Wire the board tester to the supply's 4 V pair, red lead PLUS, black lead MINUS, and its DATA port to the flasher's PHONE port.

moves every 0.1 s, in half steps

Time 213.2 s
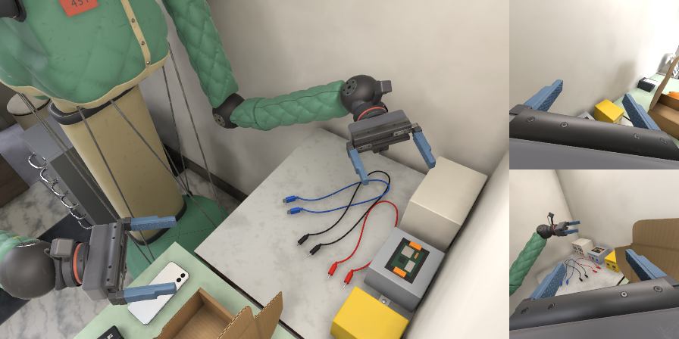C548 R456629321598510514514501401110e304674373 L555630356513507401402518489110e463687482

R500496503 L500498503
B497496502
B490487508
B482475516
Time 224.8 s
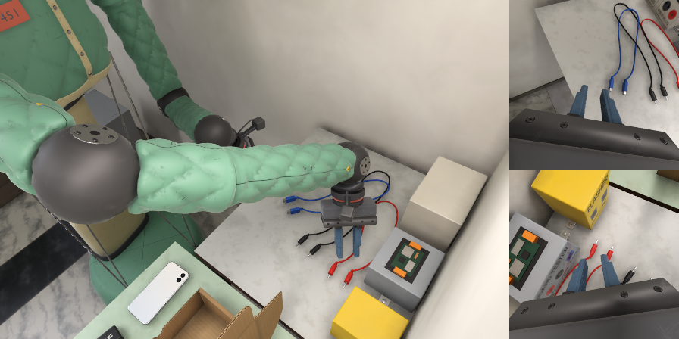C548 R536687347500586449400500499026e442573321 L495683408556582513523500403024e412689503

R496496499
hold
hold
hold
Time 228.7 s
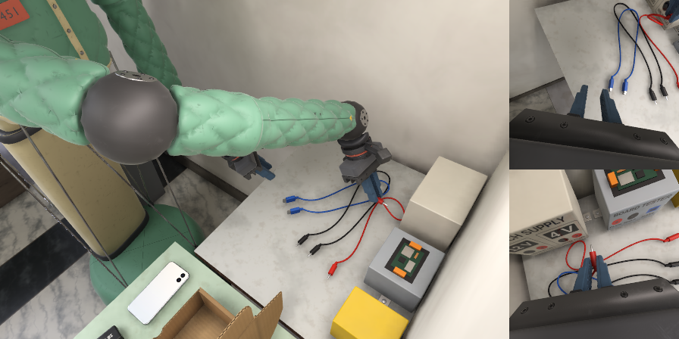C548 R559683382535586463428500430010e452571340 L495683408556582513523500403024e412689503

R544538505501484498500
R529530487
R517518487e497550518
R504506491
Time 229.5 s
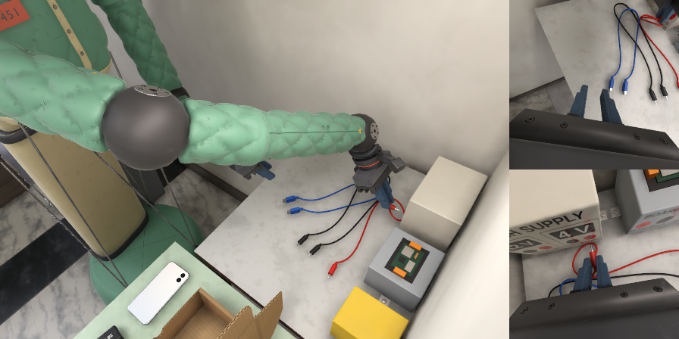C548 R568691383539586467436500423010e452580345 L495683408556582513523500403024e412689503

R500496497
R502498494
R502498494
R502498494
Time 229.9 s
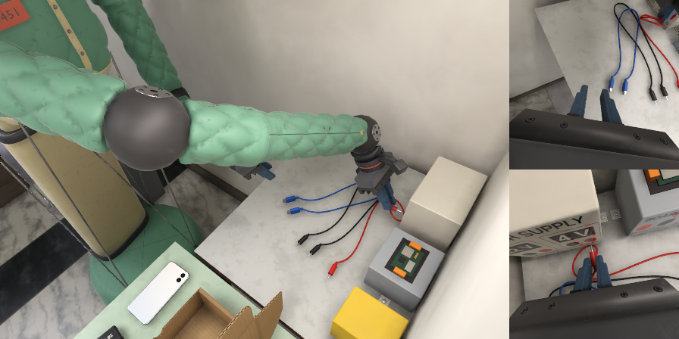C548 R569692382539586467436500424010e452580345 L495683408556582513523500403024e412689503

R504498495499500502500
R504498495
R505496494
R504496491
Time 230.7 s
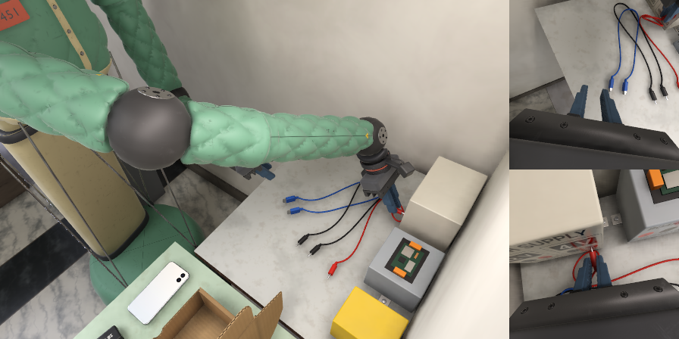C548 R572692380538587467435499424010e452582347 L495683408556582513523500403024e412689503

R508494489
R508496489
R508496486
R510496483
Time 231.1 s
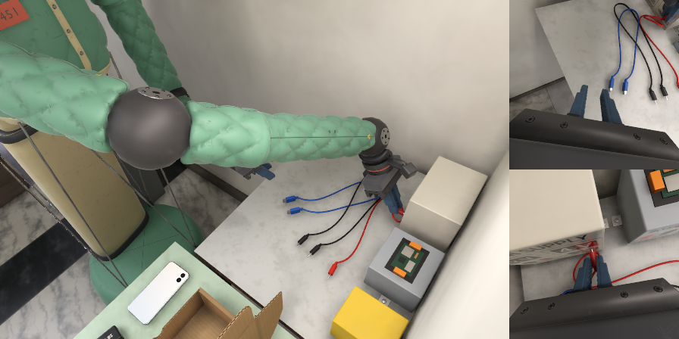C548 R572692379537587468435499424010e452583347 L495683408556582513523500403024e412689503

R513496479
R514496478
R515496476
R514500478
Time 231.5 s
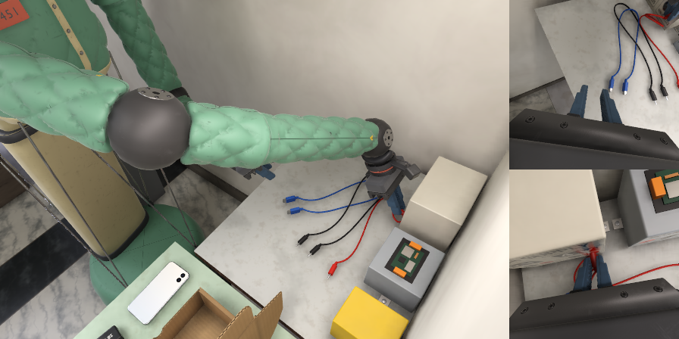C548 R574691378537587468436499423010e452583347 L495683408556582513523500403024e412689503

R497498498500500497500
hold
hold
hold
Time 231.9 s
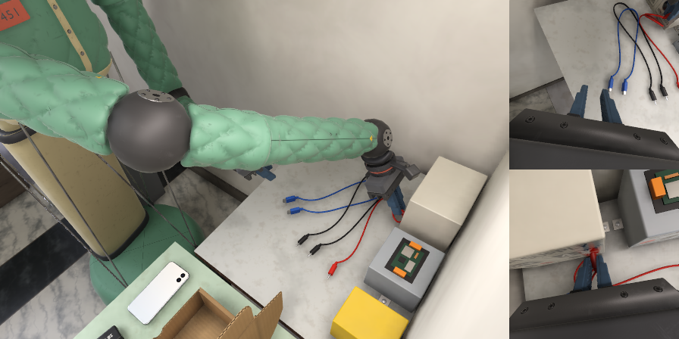C548 R574691378538587468436500423010e452583346 L495683407556582513523500403024e412689502

hold
hold
R496498499498502499500
R494496501
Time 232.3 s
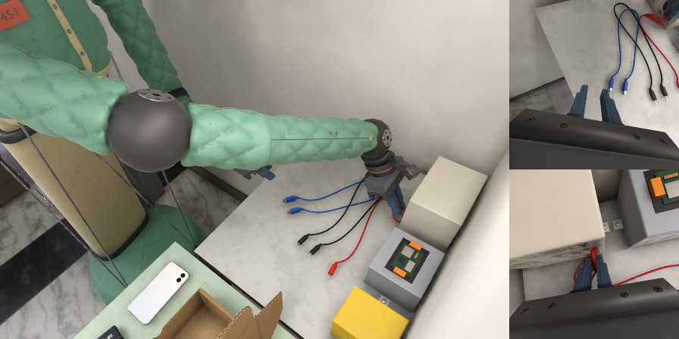C548 R574691378538587468436500423010e452583346 L495683408556582513523500403024e412689503

hold
R493496502
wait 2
R496494499500500500500
hold
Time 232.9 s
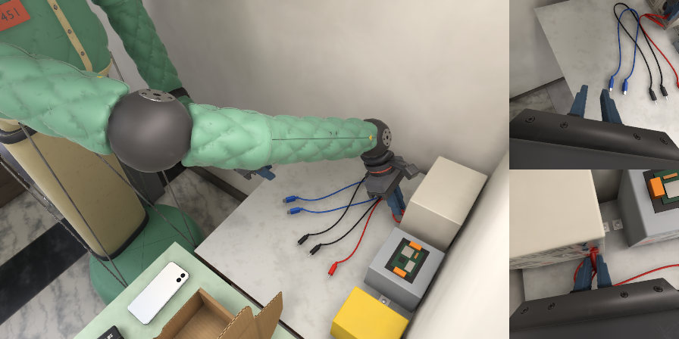C548 R574691378539586467436500424010e452582346 L495683407556582513523500403024e412689503

hold
hold
R496496499
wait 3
R496496499500500500516
hold
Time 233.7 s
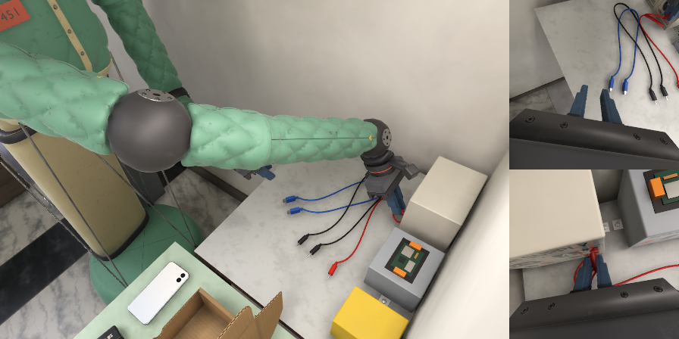C548 R574691378539586467436500423010e452582346 L495683408556582513523500403024e412689503

hold
hold
R496494502
R490488507
R483478513500502500500
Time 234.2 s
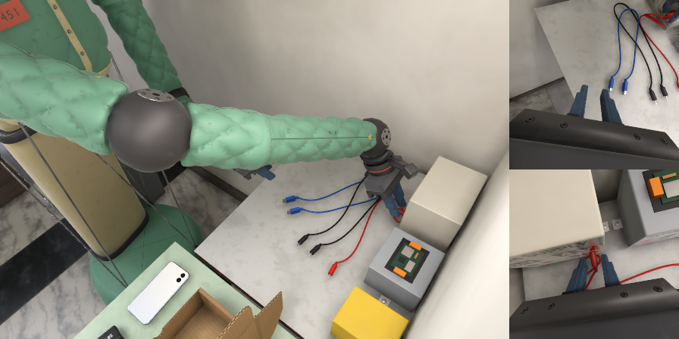C548 R573691378539586467436500423026e452582346 L495683408556582513523500403024e412689503

R475468514500504500500
R468462509500512500500
R458462494498526499500
R449464475498542499500e500482493
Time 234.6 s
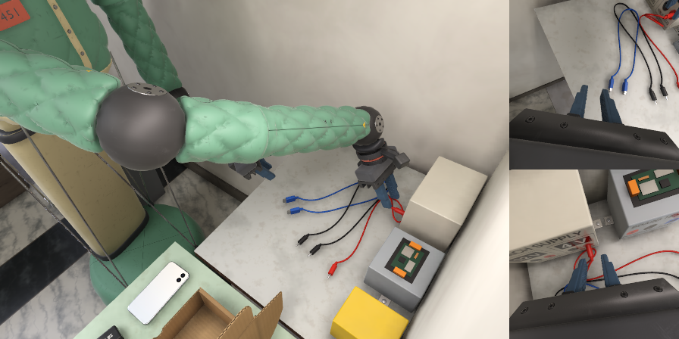C548 R567684380536586463429500430026e452576342 L495683408556582513523500403024e412689503

R442472454497558498500
R434476444496570499500
R430484441496576499500
R430494441496576499500e497522498
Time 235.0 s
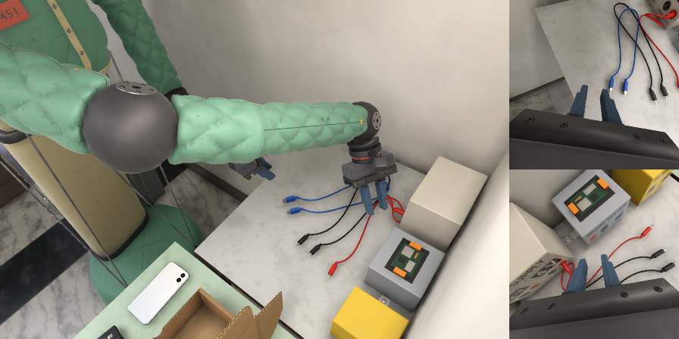C548 R555680370517585449405500469026e450574338 L495683408556582513523500403024e412689503

R426510438494580501500
R427520441494578501500
R430532446496574502500
R438536452496566502500e491556506
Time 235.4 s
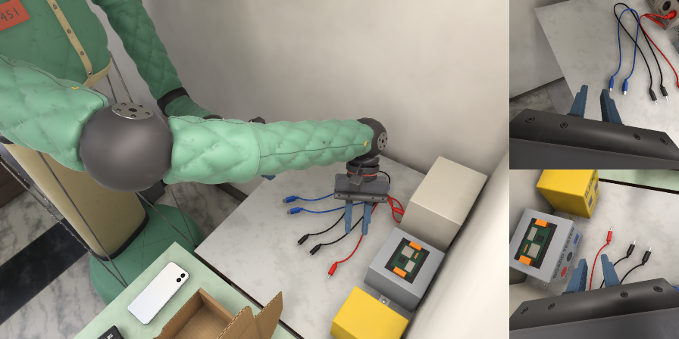C548 R541684358487583445403500523026e448580334 L495683408556582513523500403024e412689503

R450536463496554502500e493550512
R461528472496540502500
R473518483499526502500
R481510489500516500500
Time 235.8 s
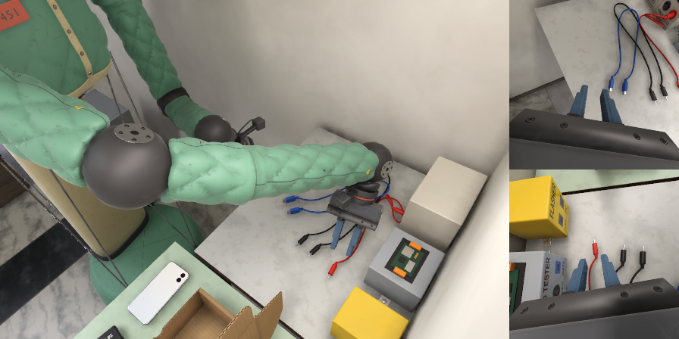C548 R533691351469581451415499552026e446587334 L495683408556582513523500403024e412689503

R491504496498508499500
hold
R497496500500500500500
hold
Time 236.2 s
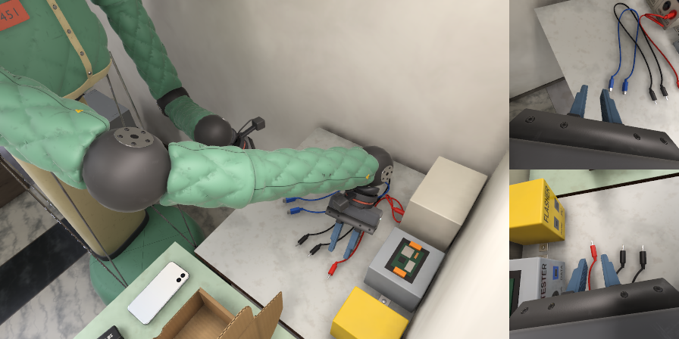C548 R532692351468581451417500555026e445588334 L495683408556582513523500403024e412689503

hold
R497498498
R495500494
R490506490
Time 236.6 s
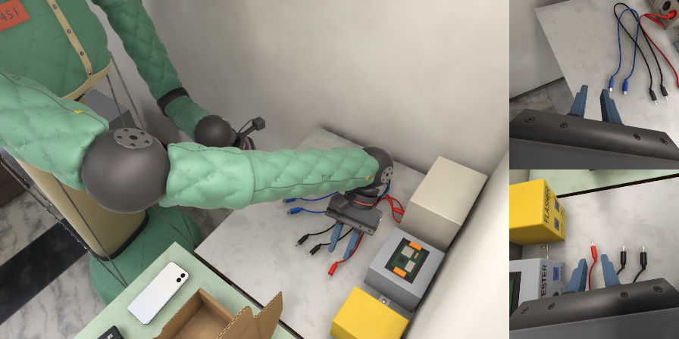C548 R532692350468581451416500555026e445588333 L495683408556582513523500403024e412689503

R484512481
R480520473
R482524474
R486526485
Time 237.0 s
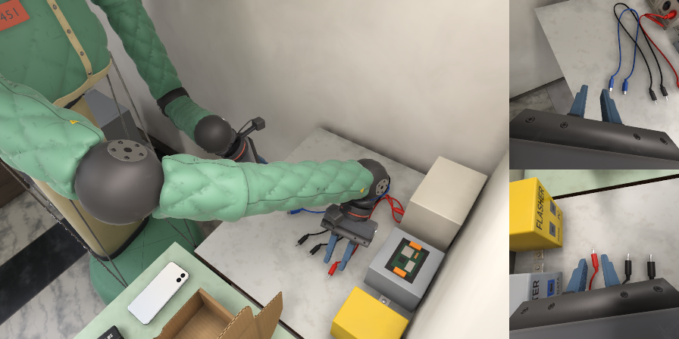C548 R529697345468581452416500555026e443590330 L495683407556582513523500403024e412689503

R492522491
R494516495
R496506499
hold
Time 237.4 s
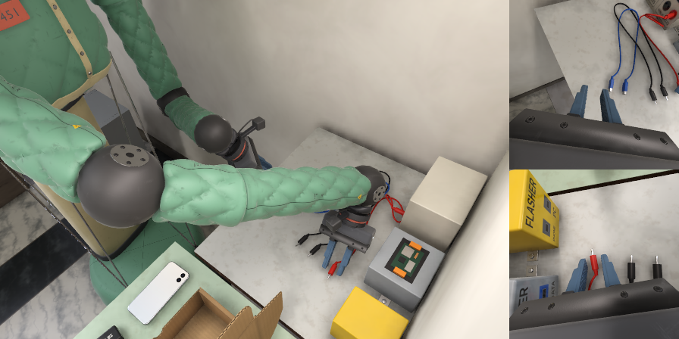C548 R528700345468581451416500555026e442593331 L495683408556582513523500403024e412689503

hold
R497496498501502498474
hold
R497496500500500500500
Re509504519
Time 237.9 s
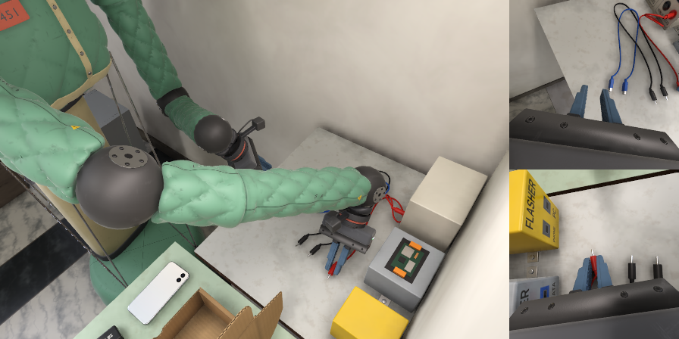C548 R528700344468582452417500556010e442593330 L495683407556582513523500403024e412689503

hold
hold
hold
hold
R496486499
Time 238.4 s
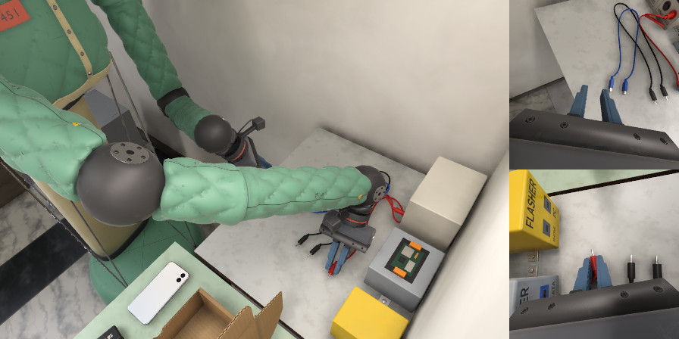C548 R528700345468581452417500555010e443592330 L495683408556582513523500403024e412689503

R497474500
R502452501500494500500
R505436506500484500500
R513428517500464500500e507448490
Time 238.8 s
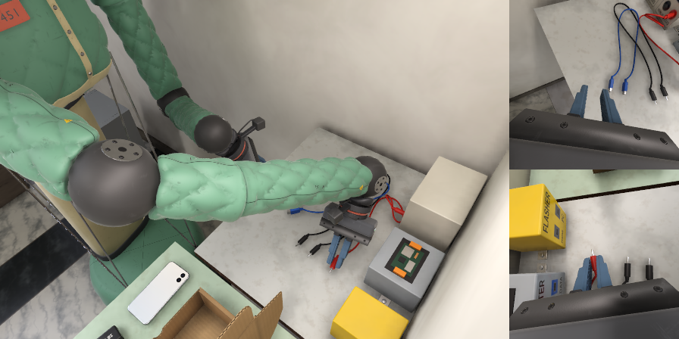C548 R529694345469581451415500553010e442587327 L495683407556582513523500403024e412689503

R521432528500444500500e509442494
R529442539500430500500e510446497
R532456544500424500500e507456498
R532474544500422500500e504464498
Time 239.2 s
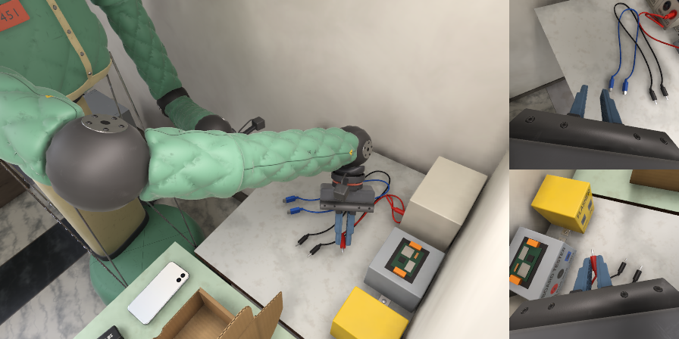C548 R534681352496581442400500507010e444574324 L495683408556582513523500403024e412689503

R534484545501420498500e502466497
R533500547501422498500e501482498
R534510548501422498500e503490502
R535524541500428500500
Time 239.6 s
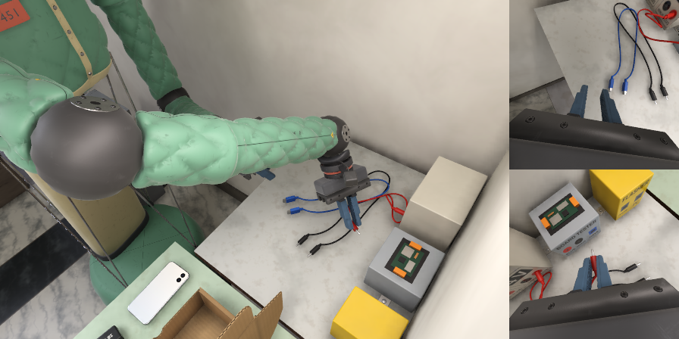C548 R542680362528581449412500452010e444567323 L495683407556582513523500403024e412689503

R540534530500434500500
R542542511503454500500
R539540491501472498500
R529532484501488498500
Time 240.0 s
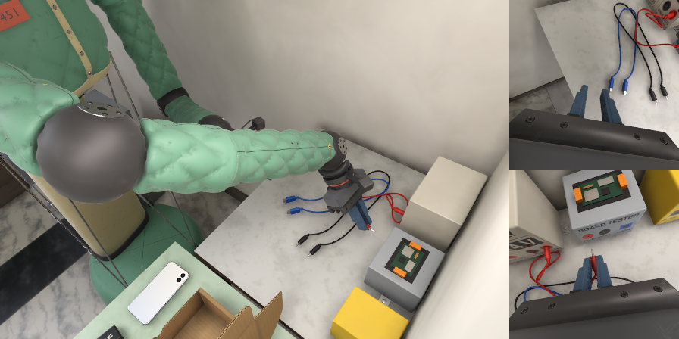C548 R551689365543582462434500425010e444571324 L495683408556582513523500403024e412689503

R518520486
R506506492
hold
hold
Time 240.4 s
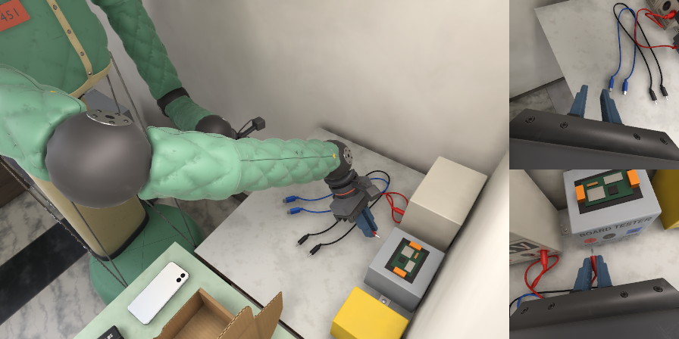C548 R554692363544582463436500424010e444573325 L495683408556582513523500403024e412689503

hold
R498498499
R501498496
R504496495
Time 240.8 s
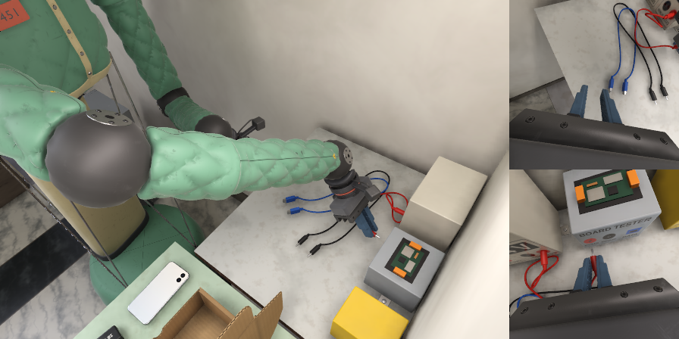C548 R554692363544582463435500424010e444574325 L495683408556582513523500403024e412689503

R505494494
R506494492
R506496492
R505496494
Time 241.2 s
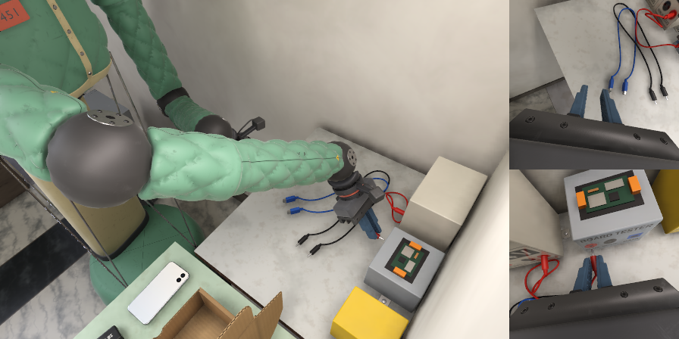C548 R556692362544582463435500424010e444574325 L495683408556582513523500403024e412689503

R505496494
R505496494
R505498494e508506516
R506496492e508506516
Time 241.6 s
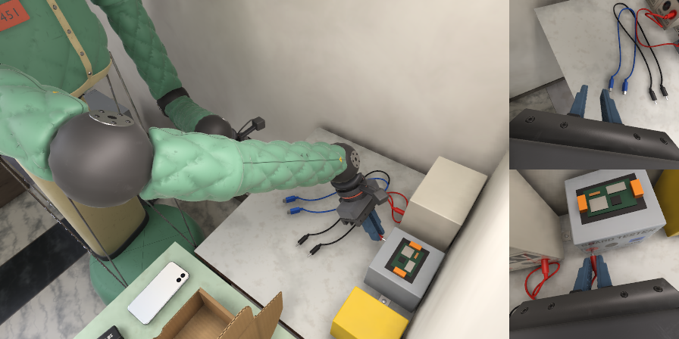C548 R557692361544582463435500424010e445574326 L495683407556582513523500403024e412689503

R507494490e503514510
R507496490498498499500
R508496489
R509496487
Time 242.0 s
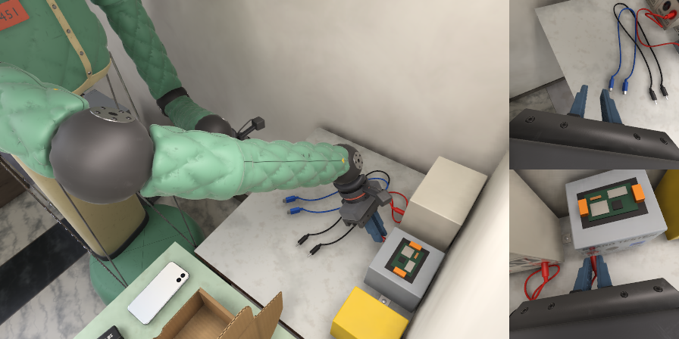C548 R558692359544582463436500423010e445574327 L495683408556582513523500403024e412689503

R508496486
R510496483
R511496481
R515496479
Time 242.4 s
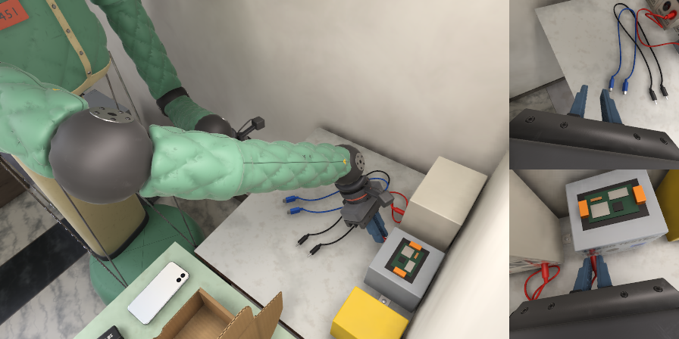C548 R559692359543582464436500423010e445574326 L495683408556582513523500403024e412689503

R518496476
R514496478
hold
R497496498498500499500
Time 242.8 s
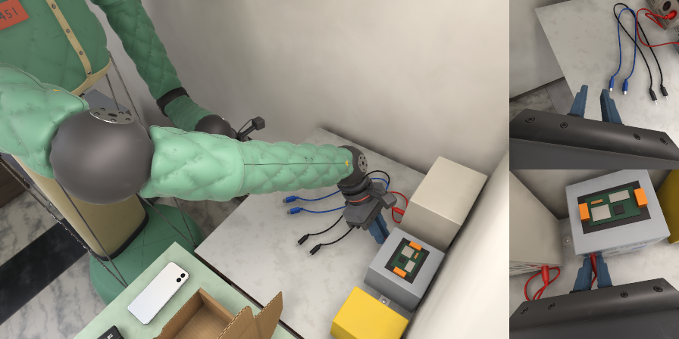C548 R560692358543583464436500423011e445575327 L495683408556582513523500403024e412689503

hold
hold
hold
hold
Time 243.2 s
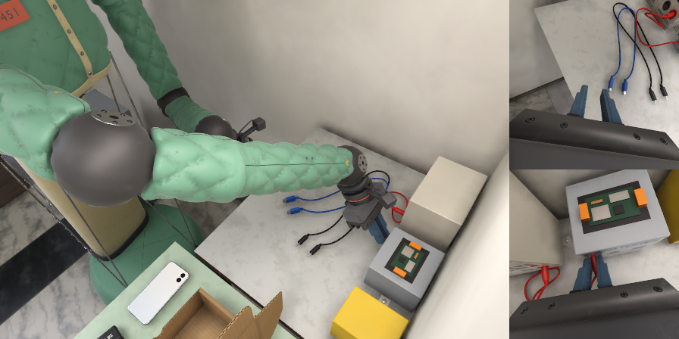C548 R560692358543583464436500423011e445574326 L495683407556582513523500403024e412689503

hold
R496496499498502496500
R496496502
hold
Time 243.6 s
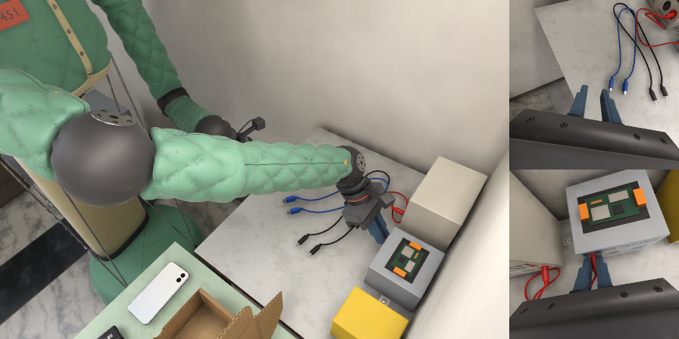C548 R560692358544582463436500423011e445575326 L495683408556582513523500403024e412689503

hold
hold
R494496501500500500515
hold
hold
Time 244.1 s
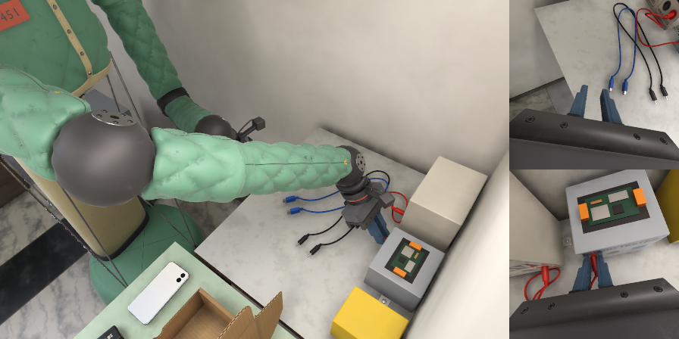C548 R560692359544582463436500424023e445575326 L495683408556582513523500403024e412689503

hold
R497496500
hold
R493494502
R488484506
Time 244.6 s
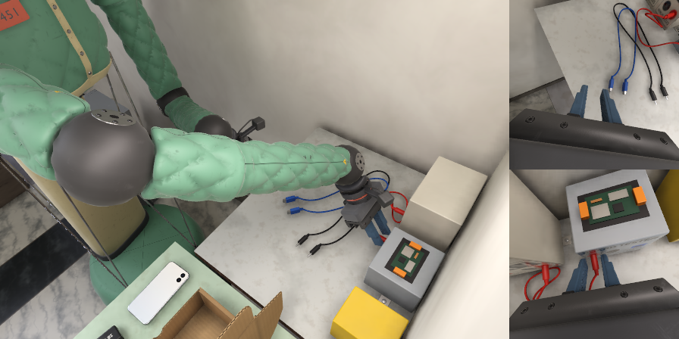C548 R559692359544582463436500424026e445574326 L495683408556582513523500403024e412689503

R479472512500502500500
R470464517500508500500
R460462518500526500500
R452462512500548500500e513494519
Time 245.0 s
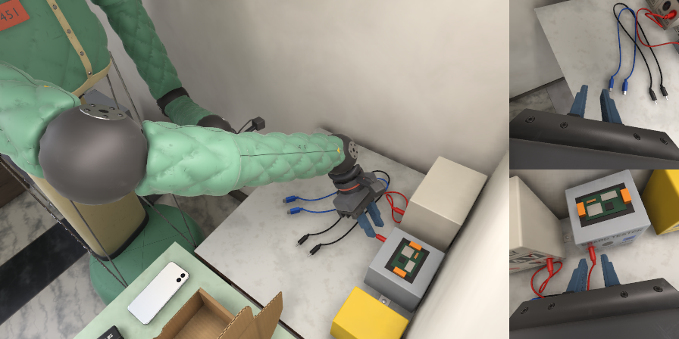C548 R555687361543582461432500426026e444570324 L495683407556582513523500403024e412689503

R449466505500564500500e514504525
R448470499500576500500e516516532
R446482495499580502500e513532532
R446488495499584502500e512540534
